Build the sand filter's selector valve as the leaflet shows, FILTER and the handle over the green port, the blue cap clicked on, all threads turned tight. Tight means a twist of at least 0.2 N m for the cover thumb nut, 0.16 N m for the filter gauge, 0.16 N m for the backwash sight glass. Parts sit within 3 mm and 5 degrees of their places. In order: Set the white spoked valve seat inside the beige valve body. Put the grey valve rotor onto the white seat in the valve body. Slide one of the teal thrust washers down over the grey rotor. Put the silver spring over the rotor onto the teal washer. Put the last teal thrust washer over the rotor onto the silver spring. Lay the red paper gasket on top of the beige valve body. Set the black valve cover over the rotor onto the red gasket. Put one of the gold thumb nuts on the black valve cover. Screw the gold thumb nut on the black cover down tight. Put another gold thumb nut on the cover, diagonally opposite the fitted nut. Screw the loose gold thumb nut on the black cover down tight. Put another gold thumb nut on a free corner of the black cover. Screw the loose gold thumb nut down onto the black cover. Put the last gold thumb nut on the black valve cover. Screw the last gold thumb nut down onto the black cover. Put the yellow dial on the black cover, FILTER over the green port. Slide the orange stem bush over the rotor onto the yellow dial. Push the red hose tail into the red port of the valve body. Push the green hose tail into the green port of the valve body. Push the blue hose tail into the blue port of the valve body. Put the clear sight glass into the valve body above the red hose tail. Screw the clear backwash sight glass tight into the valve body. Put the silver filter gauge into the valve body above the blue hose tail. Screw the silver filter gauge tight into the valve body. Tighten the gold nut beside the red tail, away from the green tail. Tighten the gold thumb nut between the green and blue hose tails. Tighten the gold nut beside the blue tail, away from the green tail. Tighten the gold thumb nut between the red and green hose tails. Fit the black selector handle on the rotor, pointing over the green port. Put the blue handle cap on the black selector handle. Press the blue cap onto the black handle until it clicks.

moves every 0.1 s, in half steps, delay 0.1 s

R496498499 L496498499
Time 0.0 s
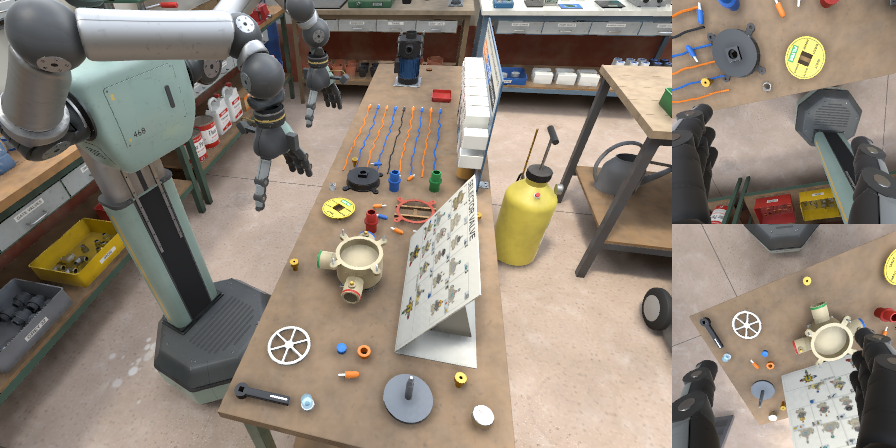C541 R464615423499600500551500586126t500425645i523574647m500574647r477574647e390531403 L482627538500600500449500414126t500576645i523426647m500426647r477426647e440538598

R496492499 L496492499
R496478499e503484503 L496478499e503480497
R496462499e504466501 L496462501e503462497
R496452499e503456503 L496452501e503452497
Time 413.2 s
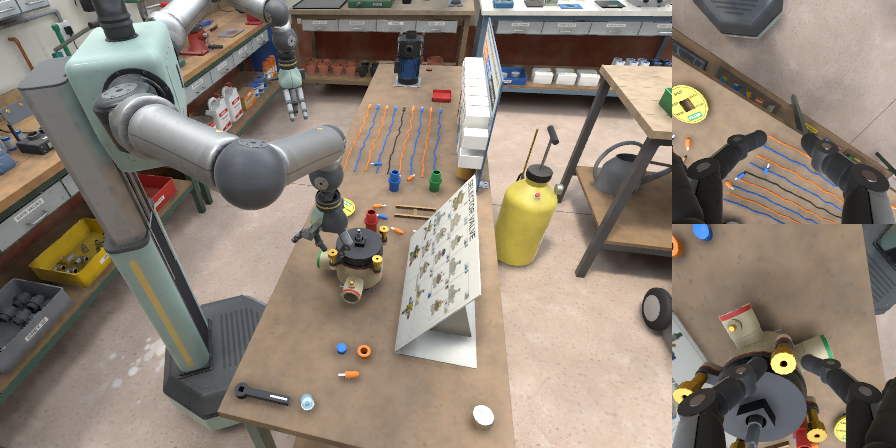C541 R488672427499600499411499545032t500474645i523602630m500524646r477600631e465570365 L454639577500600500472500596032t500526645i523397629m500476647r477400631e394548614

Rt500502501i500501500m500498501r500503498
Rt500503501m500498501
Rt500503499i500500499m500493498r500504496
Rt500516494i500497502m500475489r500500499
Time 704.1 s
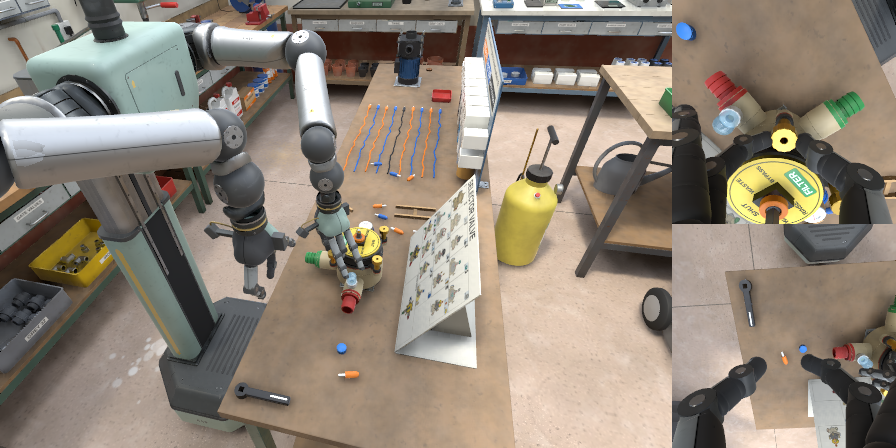C541 R458638374500600500523500597032t500474645i523602629m500524646r477602629e401542334 L488672428499600499443501582019t500520644i523414642m500482645r477411640e476568494

L496498501500522500500
L496498501500540500500
L492498498499548502500
L490496499499548502500
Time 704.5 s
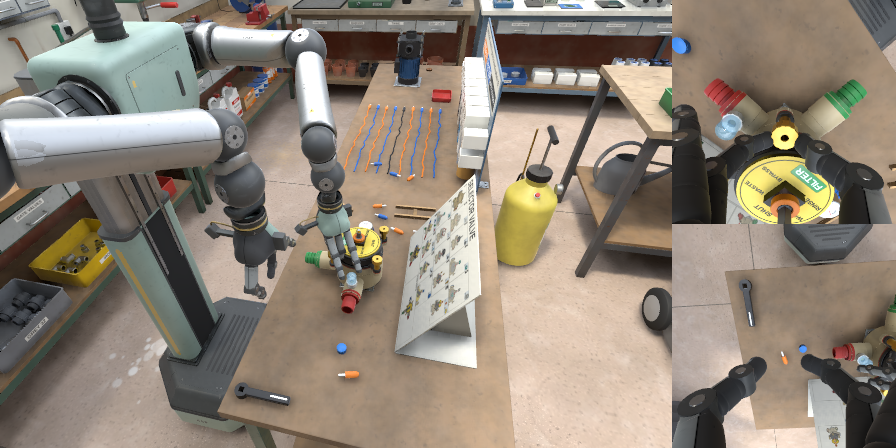C541 R458639374499600500523500597032t500474645i523602629m500524646r477602629e401542334 L489672428500600499459501591017t500518643i523413642m500483645r477411640e476567494

L488496499500532500500
hold
hold
hold
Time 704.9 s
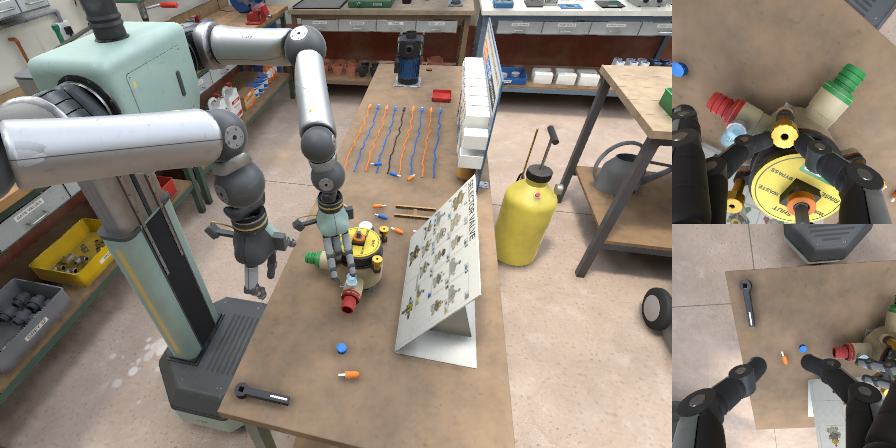C541 R458638374499600500523500597032t500474645i523602629m500524646r477602629e400542334 L489672428500600499475501597018t500519643i523413642m500483645r477411640e476565494

Lt500480491i500498499m500532483
L488496499499500502500t500493498i500499500m500512496
Lt500501500m500500501
L488494499499500502500m500499500
L489496501499498502500t500500499
L495496503t500500499m500500499
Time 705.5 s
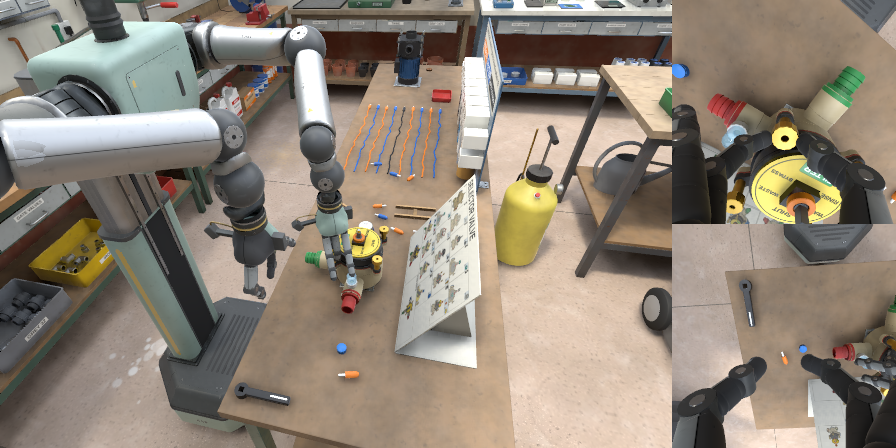C541 R458638374500600500523500597032t500474645i523602629m500524646r477602629e400542334 L488672427499600499475501597022t500521644i523414642m500481646r477411640e476565494

Lt500502499m500497499r500499499
Li500498499
Lt500502500m500497500
Li500496497r500497498
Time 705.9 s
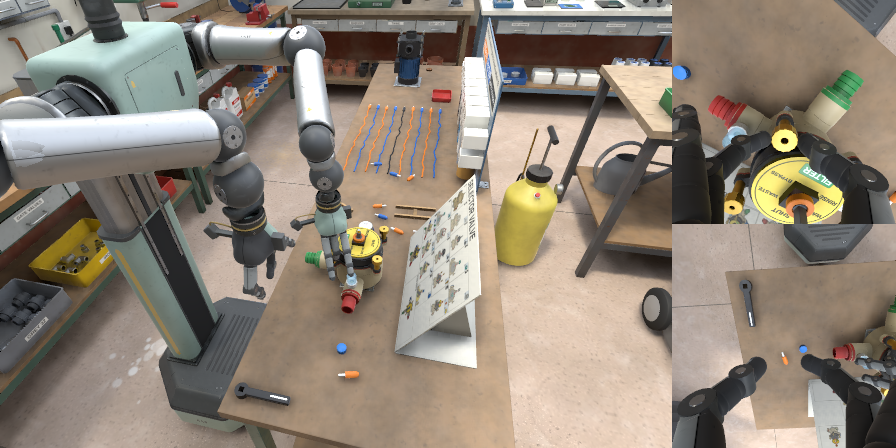C541 R458638373500600500523500597032t500474645i523602629m500524646r477602629e400542334 L487671427499600499474501596025t500523643i523414642m500479645r477411640e476565494

L497498503500492500500t500502501i500493495m500498501r500492495
L497496503500460500500i500489492m500498501r500490493
L499494504500426500500t500502501i500488491m500498501e503518505
L499496502500410500500t500502501r500495496
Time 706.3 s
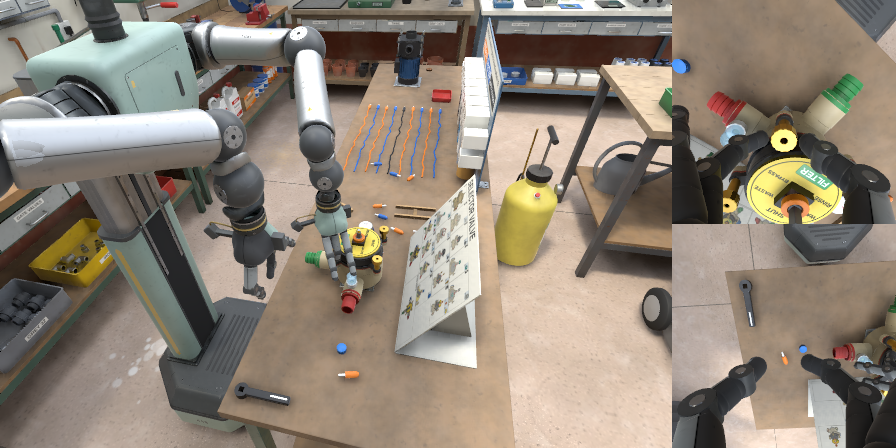C541 R458638373500600500523500597032t500474645i523602629m500524646r477602629e401542334 L487671427499600499462501593029t500524644i523407637m500477646r477404635e476566494

L499498502500414500500t500500501i500494495m500501500r500495496
L499504504500444500500t500499500m500504499r500497497
L497508503t500493498i500500499m500512496r500501500
Lt500498500i500499499m500502500r500499499
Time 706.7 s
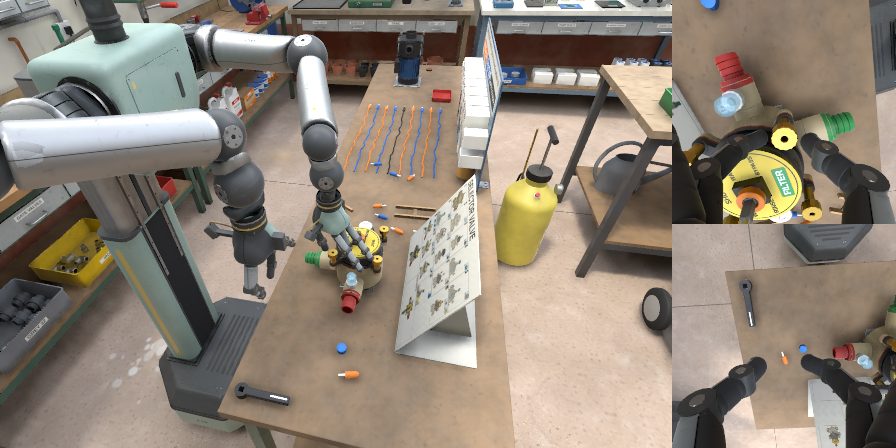C541 R458638374500600500523500597032t500474645i523602629m500524646r477602629e400542334 L488671427499600499418500557030t500525645i523399630m500477646r477399630e477571496

L498500501500500500500t500496501
Lm500497501
Lt500497501m500498501
Lt500493498i500501501m500511497r500498498
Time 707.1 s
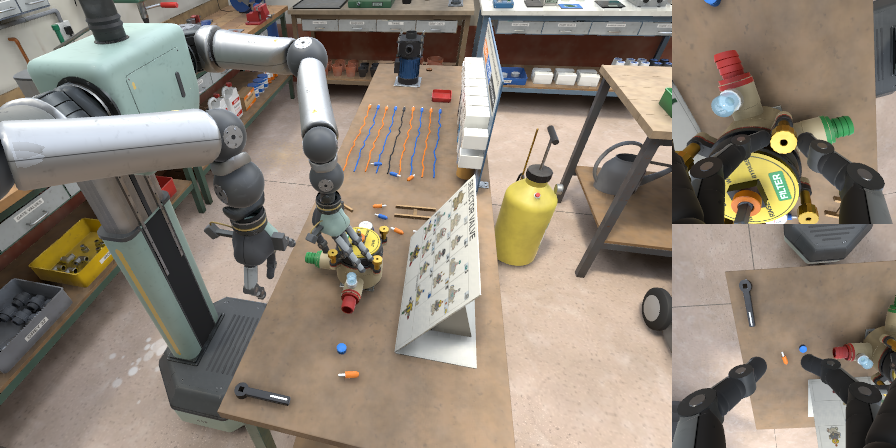C541 R458638373500600500523500597032t500474645i523602629m500524646r477602629e400542334 L487672427499600499417499556024t500521645i523397629m500479646r477400632e477572495

Lt500482492i500504504m500529488r500501501
Lt500473486i500506505m500541476r500504503
L499498504500504500500t500472485i500507505m500540475r500506505
L499498504500522500500i500508506m500540477r500507505
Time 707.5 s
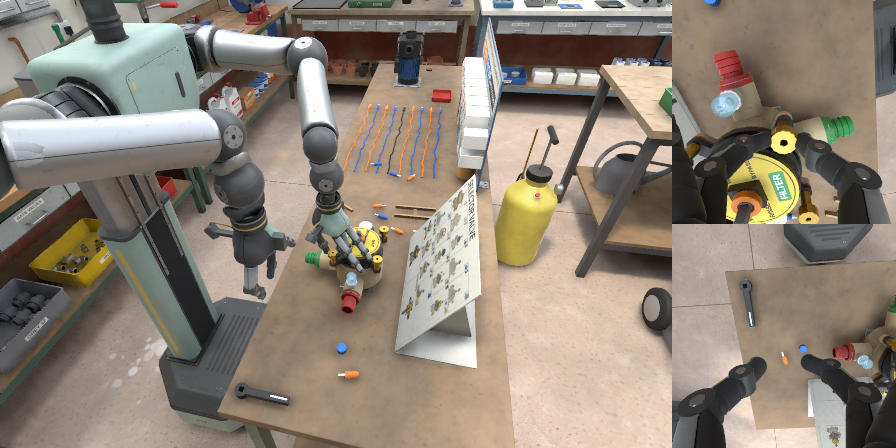C541 R458638373500600500523500597032t500474645i523602629m500524646r477602629e400542334 L487672427499600499417499556018t500519644i523402634m500483646r477403634e477572495

L499498504498540499500t500474487i500505504m500539478r500506505e499484496
L499496504498548499500i500503502m500538478r500506504
L499498504500546500500r500506504
L499498502500530500500t500475488
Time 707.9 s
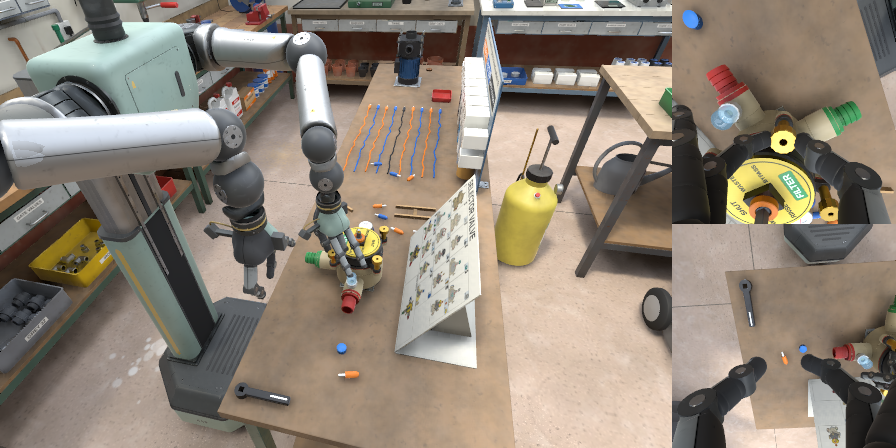C541 R458638374500600500523500597032t500474645i523602629m500524646r477602629e400542334 L487672428499600498436500577018t500518644i523412640m500482646r477410639e477569495

Lm500538479r500504503
hold
hold
L498498501500522500500r500498499
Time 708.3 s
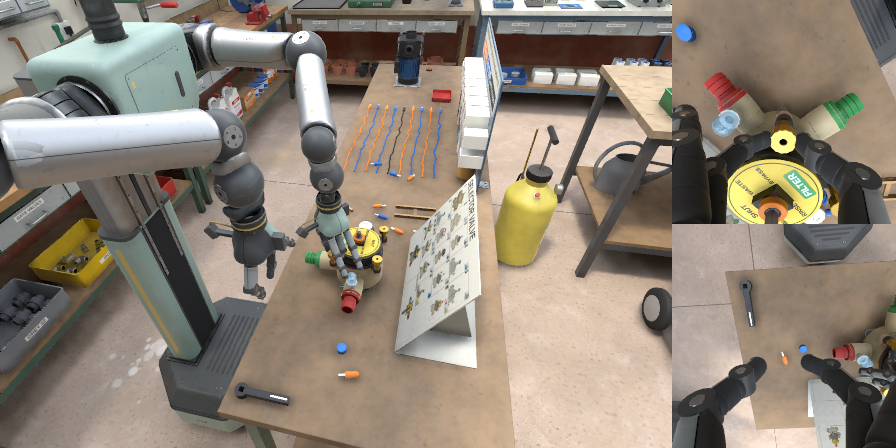C541 R458638374500600500523500597032t500474645i523602629m500524646r477602629e401542334 L487672428499600498442501582019t500518644i523414642m500482646r477414642e477568495

L498498501501542498500
L498498501501552498500
L498498501500550500500
L498498501500532500500
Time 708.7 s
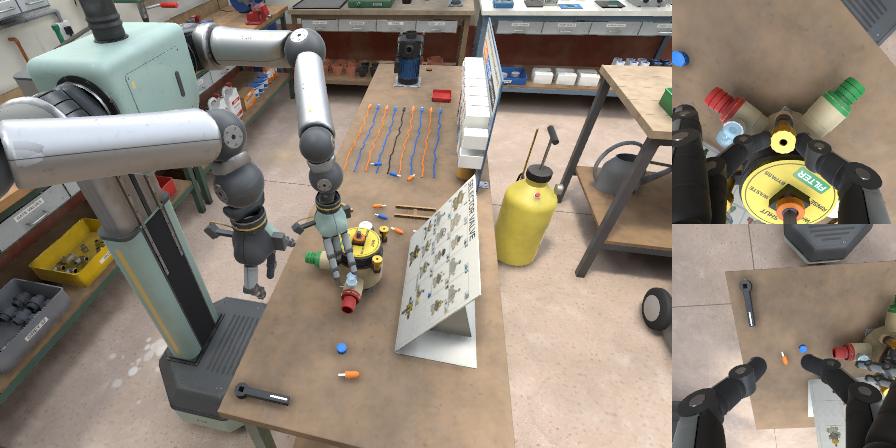C541 R458638374500600500523500597032t500474645i523602629m500524646r477602629e401542334 L487672427499600499467501594019t500519644i523414642m500482646r477413641e476567494

Lt500476488m500537479
hold
L499498502500504500500
hold
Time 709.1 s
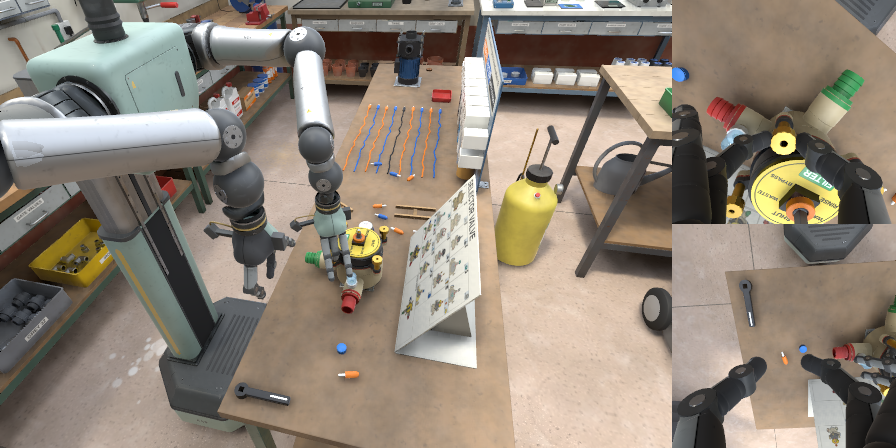C541 R458638374500600500523500597032t500474645i523602629m500524646r477602629e400542334 L487672427499600499475501597019t500519644i523414642m500482646r477413641e476566494

hold
L505498503500518500500e498488493
L505498503500538500500
L505498503501546498500
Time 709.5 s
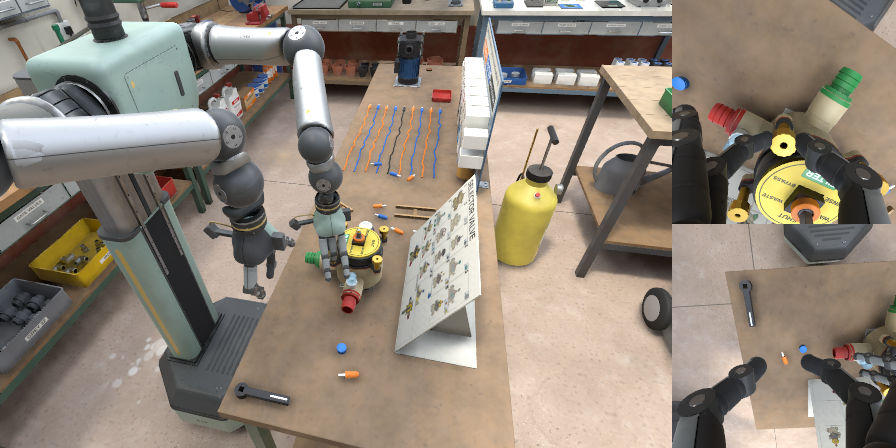C541 R458638374500600500523500597032t500474645i523602629m500524646r477602629e401542334 L486672427498600499486501599018t500519644i523414642m500483646r477413641e476565493

L507496504501542498500t500476489m500534481
L510496503501526498500
Lt500477489m500533482
L510498503499502498500
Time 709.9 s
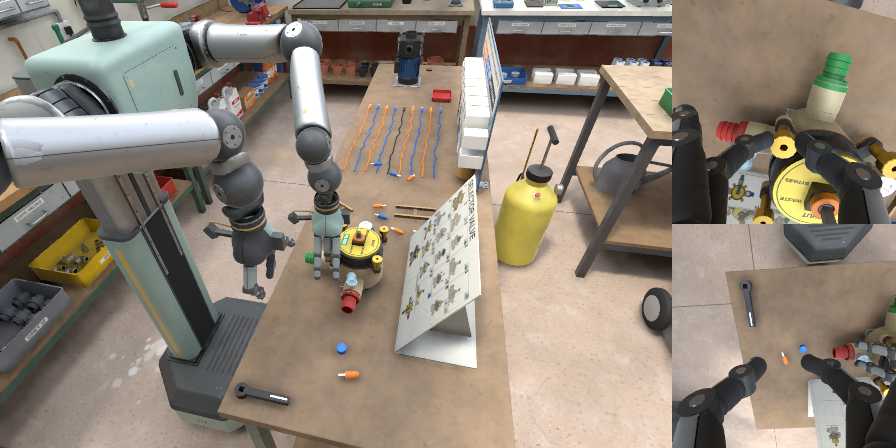C541 R458638374500600500523500597032t500474645i523602629m500524646r477602629e401542334 L486672427498600499511501599018t500519644i523414642m500484645r477413641e475563492

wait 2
L510496503t500482493i500498499m500526488
L510496503501498498500t500494498i500499500m500510497r500499500
L510494503t500501500m500501500
L510494503498496499500m500500499
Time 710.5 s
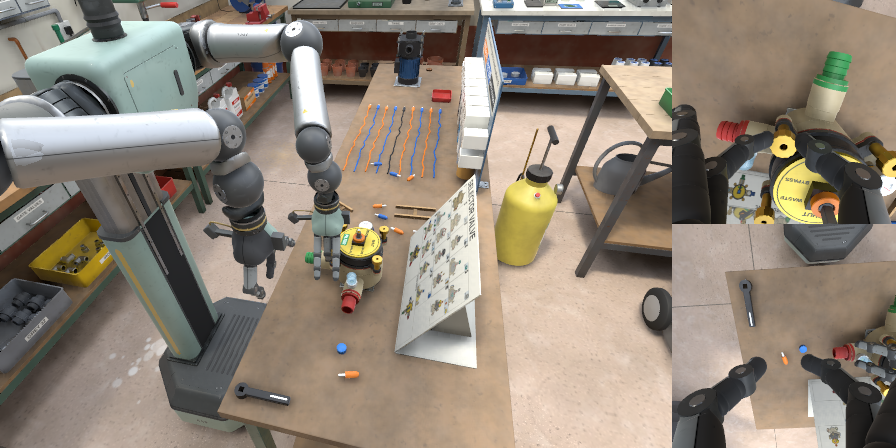C541 R458638374500600500523500597032t500474645i523602629m500524646r477602629e401542334 L486672427498600499510501599019t500519644i523413642m500483646r477413641e475562492

Lt500500499m500500499
L501496502500496500500t500500499i500499500m500500499r500501501
Lt500502500i500498499m500498500r500501501
Lt500504500m500497500r500500501
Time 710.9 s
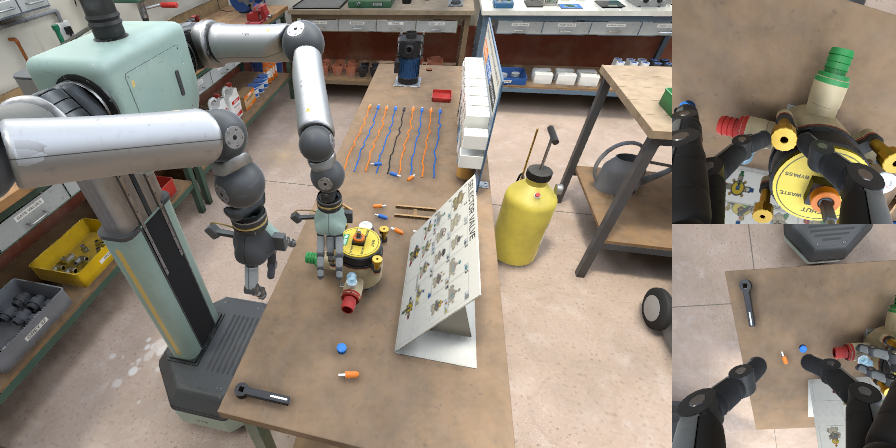C541 R458639374499600500523500597032t500474645i523602629m500524646r477602629e401542334 L488672427498600498508502600023t500521644i523415642m500480646r477412641e475562493

Lt500504500m500497500r500499500
Lt500503500i500497498r500496498
Li500492494m500498500r500491493
Li500489492r500489492
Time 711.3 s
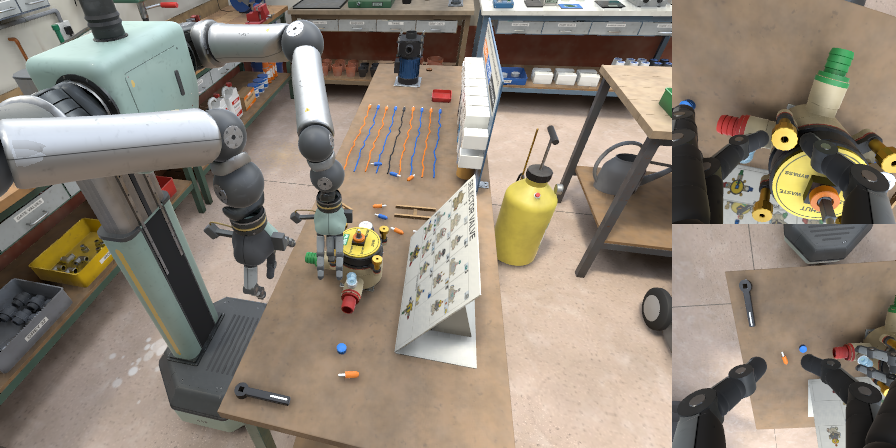C541 R458638373500600500523500597032t500474645i523602629m500524646r477602629e401542334 L488671427499600499508501600030t500525644i523413641m500478646r477412641e475562492

L497498503500480500500i500489492
L497496505500442500500i500492493m500499501
L497494505500416500500i500495495r500496496e506522510
L497496503500408500500r500496496
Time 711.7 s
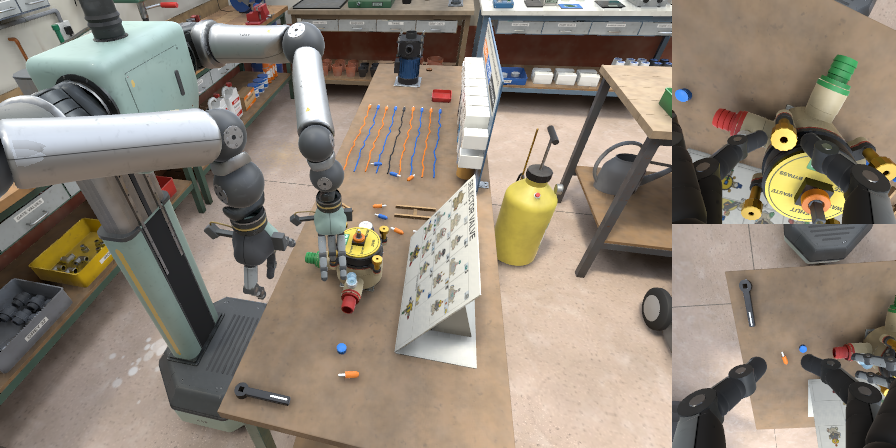C541 R458638373500600500523500597032t500474645i523602629m500524646r477602629e401542334 L487671427499600499488501599031t500525644i523402633m500476646r477403634e476564494

L496498501500406500500i500497498
L498498501500406500500i500498498r500494495e503528503
L499502504500428500500i500495496m500503499
L499506504500464500500t500495499i500498498m500510497r500496497
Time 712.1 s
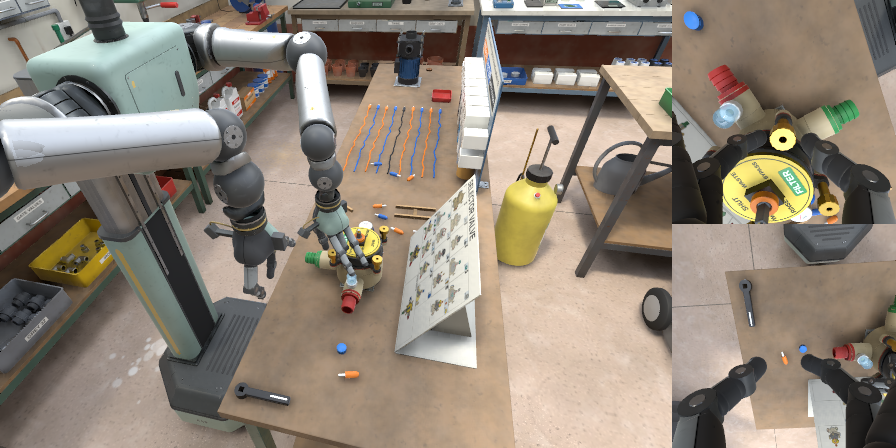C541 R458638374500600500523500597032t500474645i523602629m500524646r477602629e400542334 L487671427499600499427500568032t500525644i523401633m500476647r477403634e477569495

L498506501t500498501i500497497m500504500r500497497
L498504501t500496501m500500501r500499499
Lt500497501m500498501
Lt500495500
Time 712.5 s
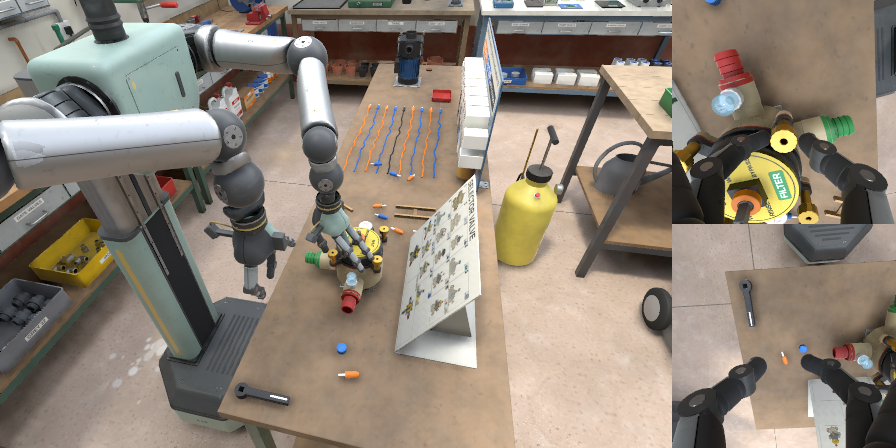C541 R458638374500600500523500597032t500474645i523602629m500524646r477602629e400542334 L488672428499600499417500556027t500523645i523398630m500479647r477398630e477572496

Lt500494498i500501501m500511497r500501501
Lt500483493i500504503m500528488r500504504
Lt500473486i500506505m500542476r500506505
Lt500471485i500506505m500543474r500507505
L498496501500510500500t500471485i500506505m500543474r500508506
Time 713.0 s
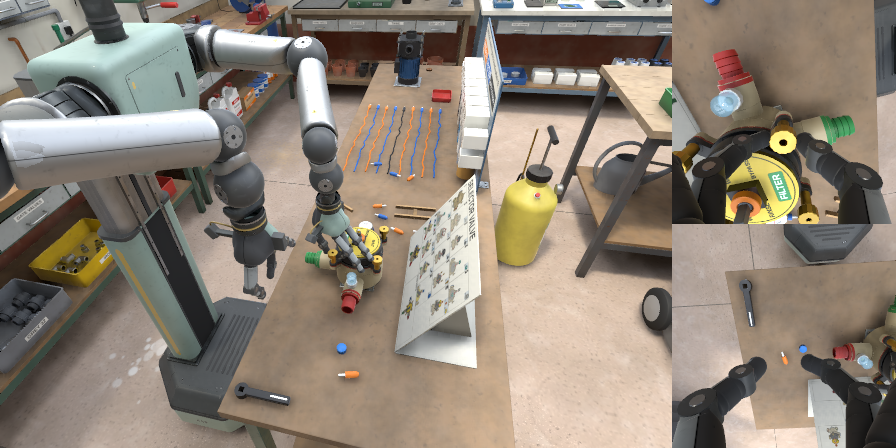C541 R458638374500600500523500597032t500474645i523602629m500524646r477602629e400542334 L487673428499600499417500556021t500519644i523401632m500481646r477401632e477572496

L498496501500530500500i500506505r500505504
L498496501500546500500i500507505r500502502
L499496504500550500500i500507504e498480491
L499496504500538500500i500507504m500540475
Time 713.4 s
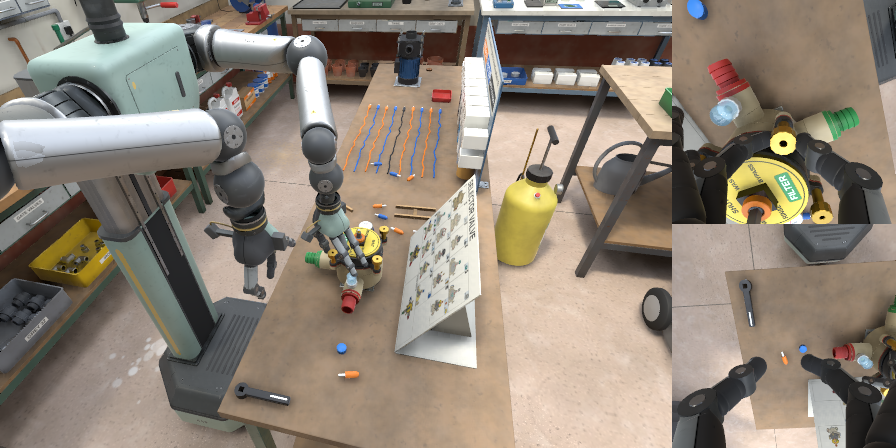C541 R458638374500600500523500597032t500474645i523602629m500524646r477602629e400542334 L487673427499600499430500571019t500519644i523408637m500482646r477411640e477571495

L499496504500518500500t500473486i500507504m500539477r500501500
Lt500475487i500507504m500538478r500502501
Li500507504r500503502
Lt500475488i500506503m500537479r500505503
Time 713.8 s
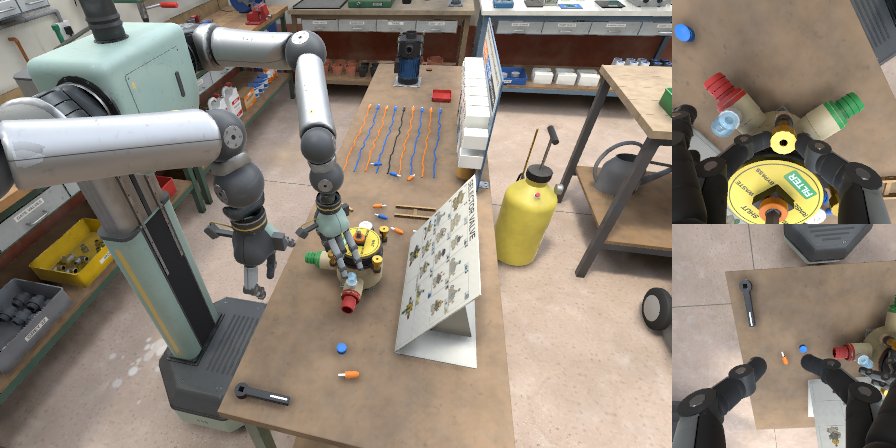C541 R458638373500600500523500597032t500474645i523602629m500524646r477602629e400542334 L487673427499600499443500582018t500518644i523416642m500483646r477412640e476568494

hold
Li500503501r500502501
L497496503r500501500
hold
Lr500502501
Lt500476488r500503502
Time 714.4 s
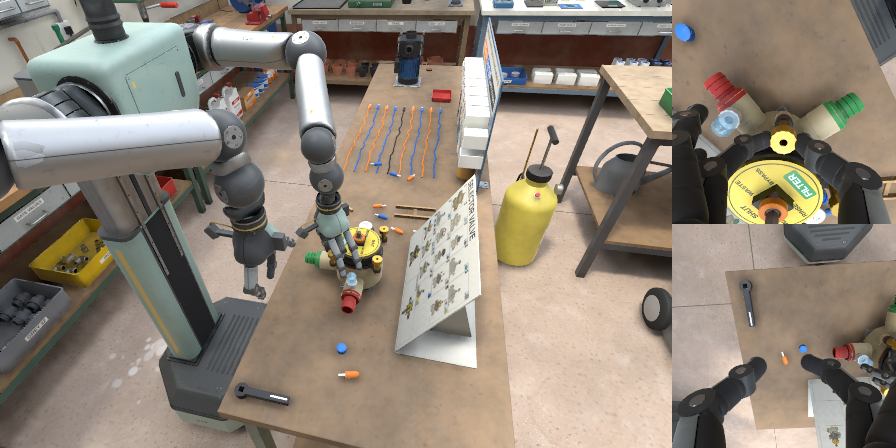C541 R458638373499600500523500597032t500474645i523602629m500524646r477602629e400542334 L487673428499600499443500582018t500518644i523423645m500482646r477417643e476568494

hold
L497494503500504500500
L497494503500522500500r500500499
L497496503500540500500
L497496503500550500500
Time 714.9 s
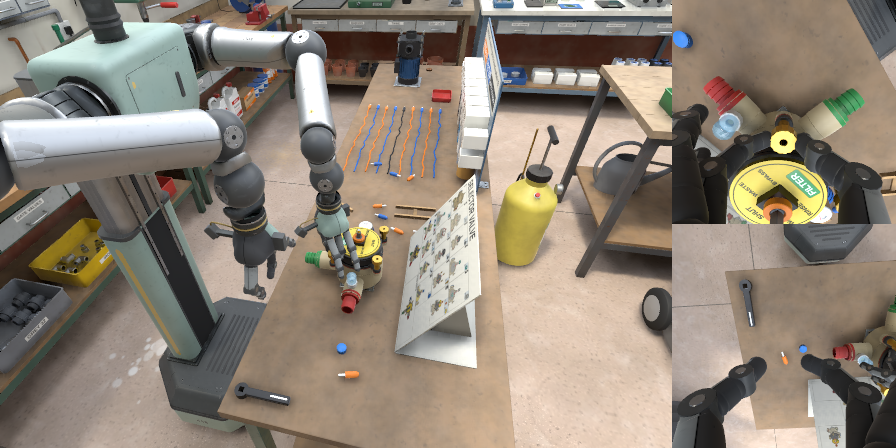C541 R458638373499600500523500597032t500474645i523602629m500524646r477602629e400542334 L487673427499600499451500587018t500518644i523423645m500482646r477420644e476568494

L497496503500548500500r500503501
L497496503500530500500
hold
hold
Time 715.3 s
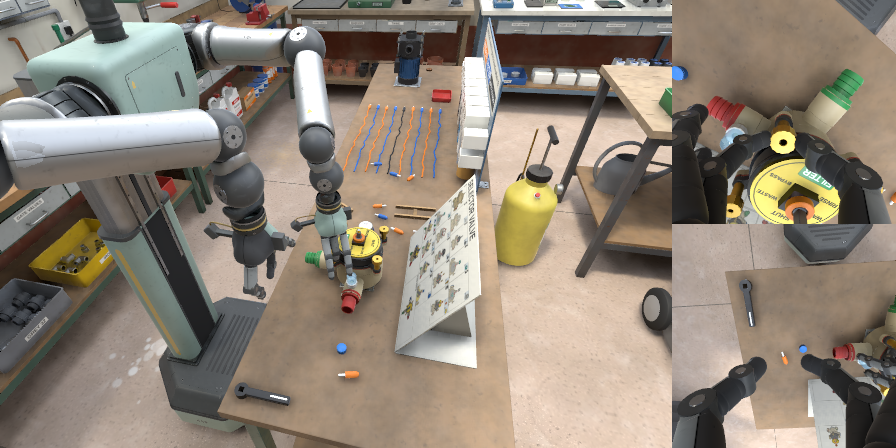C541 R458638373500600500523500597032t500474645i523602629m500524646r477602629e400542334 L487672427499600499475501597019t500519644i523423645m500482646r477421645e476566494

L497496503t500481492m500531485
L497494503500502500500t500493498m500511497r500499500
L499494504500500500500t500501500m500500501
Lm500499500
L499494504500498500500t500501499
